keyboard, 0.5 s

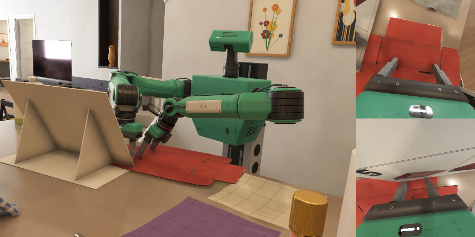R -165 335 948, -2 100 -3, -91 0 42, 50. L -101 347 1071, -49 85 21, 41 1 91, 96. Base. Camera 1286, 1 20 98, 100 -6 0

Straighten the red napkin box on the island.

R> a2 r5 s3 L> z4
